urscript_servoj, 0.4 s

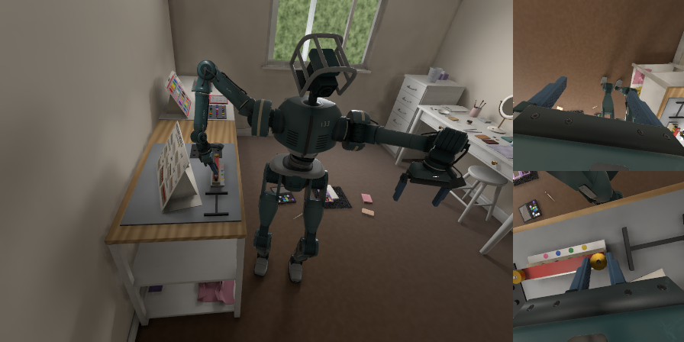R joints 25 130 -89 130 -54 37 -135, 86 -427 111, -9 35 -93, 97 25 0, 29. L joints 108 52 -80 83 99 -116 34, 478 327 400, 0 0 -100, 0 -100 0, 110. Torso joints 413. Base. Camera 1142 -125 906, -81 -7 -59, -13 99 7
servoj([0.4324, 2.2662, -1.5454, 2.2690, -0.9399, 0.6399, -2.3507]) # right
rq_move(188) # right
servoj([1.8882, 0.9118, -1.3927, 1.4529, 1.7284, -2.0161, 0.5948]) # left
rq_move(0) # left
set_torso([0.413])
set_base([0.000, 0.000, 0.0000])

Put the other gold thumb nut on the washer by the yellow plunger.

servoj([0.4176, 2.2607, -1.5015, 2.2737, -1.0072, 0.6898, -2.4207]) # right
rq_move(206) # right
